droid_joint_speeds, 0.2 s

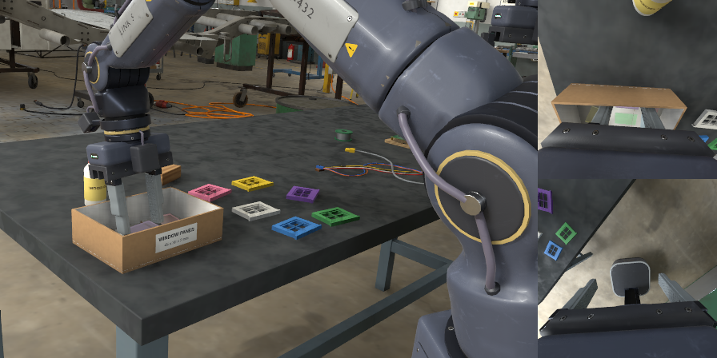R joints -36 34 -2 82 -16 76 40, 446 3 238, 0 0 -100, 0 -100 0, 110. L joints 35 46 -10 65 -5 67 5, 451 536 20, -8 -16 -98, 70 -71 6, 48. Torso joints 534. Camera -308 419 328, 95 -8 -29, -6 -100 8

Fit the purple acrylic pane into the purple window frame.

[0.00, 0.00, 0.00, 0.00, 0.00, 0.00, 0.00, 0.00, -0.01, -0.01, 0.00, 0.00, 0.00, 0.01, 0.01, 0.59, 0.000]
